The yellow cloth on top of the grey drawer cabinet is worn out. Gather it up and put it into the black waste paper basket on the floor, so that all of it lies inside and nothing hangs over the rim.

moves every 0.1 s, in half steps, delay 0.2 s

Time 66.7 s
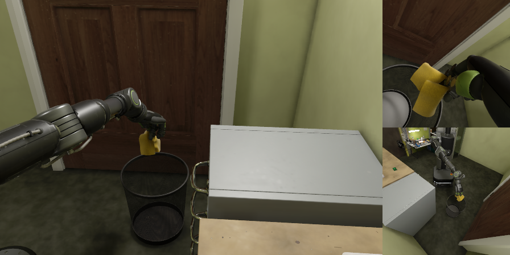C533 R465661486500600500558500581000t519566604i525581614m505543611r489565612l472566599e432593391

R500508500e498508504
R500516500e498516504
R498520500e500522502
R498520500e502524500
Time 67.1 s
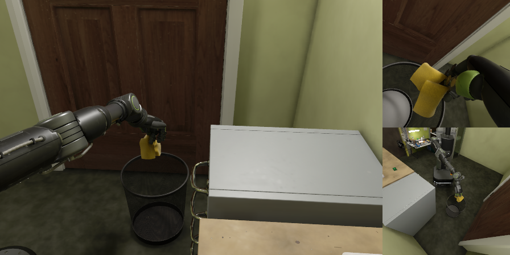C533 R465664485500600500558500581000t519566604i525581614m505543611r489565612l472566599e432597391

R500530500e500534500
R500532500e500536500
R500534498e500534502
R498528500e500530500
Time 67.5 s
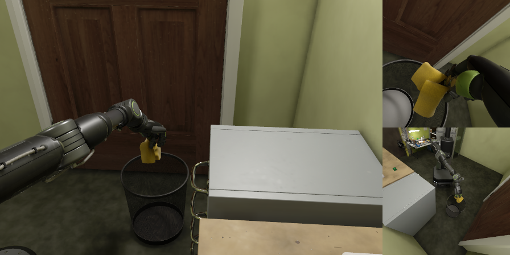C533 R465670485500600500558500581000t519566604i525581614m505543611r489565612l472566599e432602391

R498532500e500536500
R498534500e500536502
R500536498e502536500
R500540500e500542500
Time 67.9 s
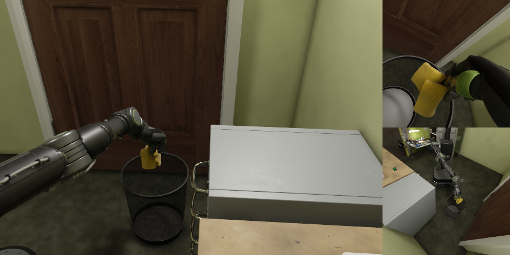C533 R465677485500600500558500581000t519566604i525581614m505543611r489565612l472566599e432611391

R500546498e500550502
R500532500e498534502
R500528498e500530502
R498518500e502522502
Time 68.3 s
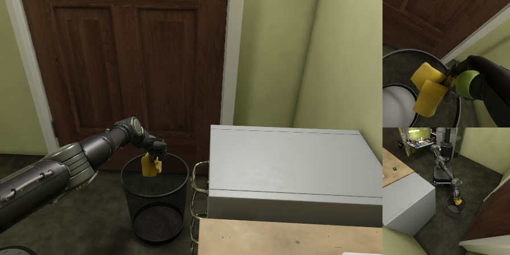C533 R465685485500600500558500581000t519566604i525581614m505543611r489565612l472566599e432617391

R498524498e502526500
R498520500e500522502
R500520500e498522502
R500518500e500522502
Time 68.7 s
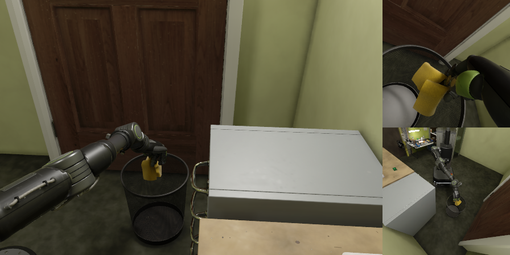C533 R465690485500600500558500581000t519566604i525581614m505543611r489565612l472566599e433624391

R500516500e502520500
R500528498e502530502
R498530500e500532502
R498532500e500534500
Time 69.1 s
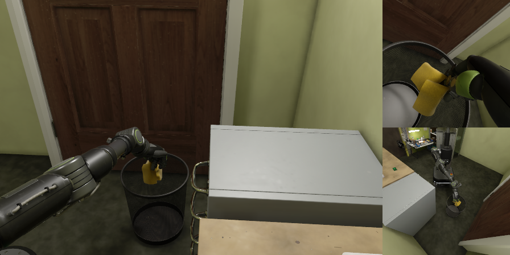C533 R465693485500600500558500581000t519566604i525581614m505543611r489565612l472566599e433627391

R500530500e500532502
R500536500e500540500
R498538500e500542502
R500532498e502534500
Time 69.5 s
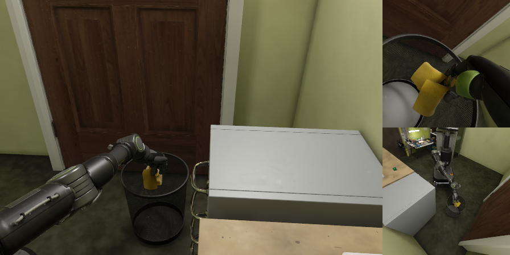C533 R465700485500600500558500581000t519566604i525581614m505543611r489565612l472566599e432633391

R500528498e502530502
R500526500e500528500
R498530500e500532502
R498534500e500536502
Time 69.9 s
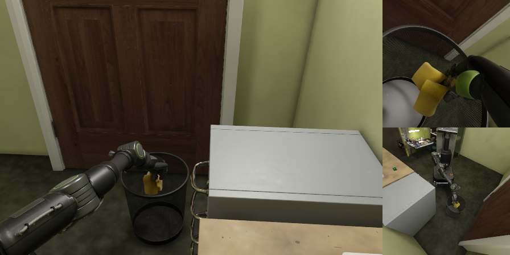C533 R465707485500600500558500581000t519566604i525581614m505543611r489565612l472566599e433640391

R500530500e500534500
R500530498e500532502
R500518500e500520502
R498524500e500526502
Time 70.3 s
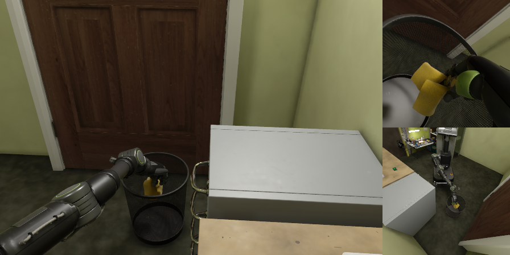C533 R465714485500600500558500581000t519566604i525581614m505543611r489565612l472566599e433648391

R500524500e500528502
R500524498e502524502
R500520500e504526500
R498522500e504528500
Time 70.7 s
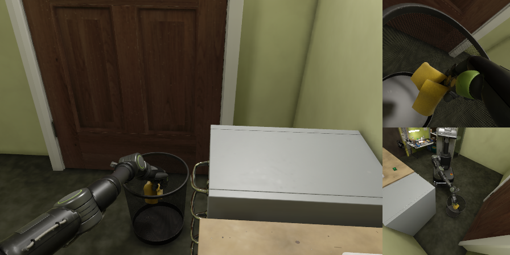C533 R465719485500600500558500581000t519566604i525581614m505543611r489565612l472566599e432652391

R500518500e502524500
R500510500e500514500
Re500508502
hold
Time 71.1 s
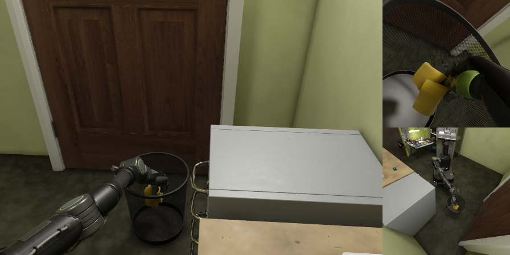C533 R465723485500600500558500581000t519566604i525581614m505543611r489565612l472566599e433657390

hold
hold
hold
hold
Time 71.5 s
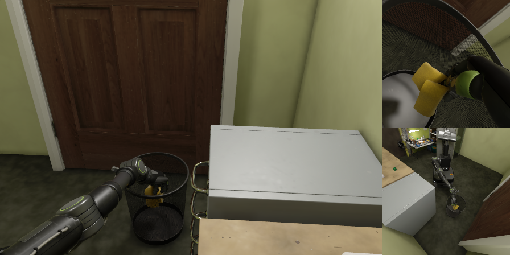C533 R465723485500600500558500581000t519566604i525581614m505543611r489565612l472566599e433657390

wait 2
Rt501507495m500499499l500501500
Rt499492504i500499500m501511504r500509502l499509500
Rt496465511i500510499m501535507r500519502l499518498
Rt496439510i500516497m501553504r500529500l499525494
Rt495439509r500520499l500519494
Rt498454499m500527497r500513498
Rt500480498m500511498r500507498l500505497
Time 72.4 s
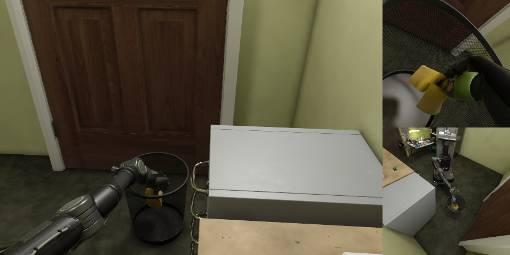C533 R465723485500600500558500581041t517529615i525592612m506581617r489589614l471587596e433657390

Rt500493498m500504499
R498494500t500500499
R498476498t500501500
R498450498
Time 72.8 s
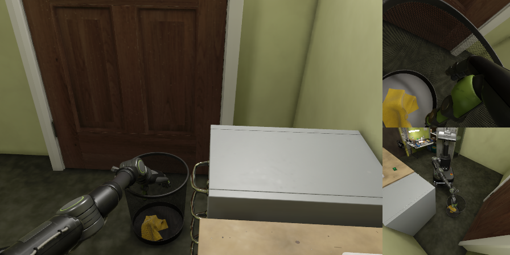C533 R465723485500600500558500581079t516501613i525594612m506598614r489597612l472593593e433657390

R500420496
R496400494
R497386490
R493386488498500500500
